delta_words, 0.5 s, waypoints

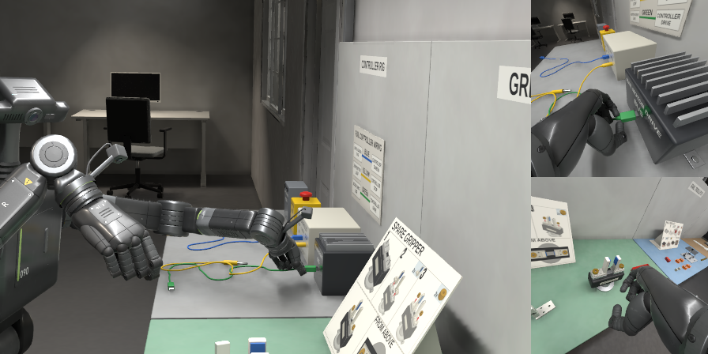R -184 358 1107, 24 95 19, 74 -5 -67, 14, tips 17 26 106, 17 68 108, 6 43 75, -10 40 66, -21 39 60. L 113 586 1893, 50 86 10, 11 5 -99, 0, tips 17 -38 106, 18 -63 107, 7 -44 74, -10 -40 66, -22 -39 59. Base. Camera 1484, 0 17 98, 100 -2 0

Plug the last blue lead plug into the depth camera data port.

R right 4 down 2 tipaway 0 open 1t500500500i500500500m500500500r500500500l500500499 L up 1 cw 1 open 1t500500498i500501499m500500499r500500500l500500500 B501500498
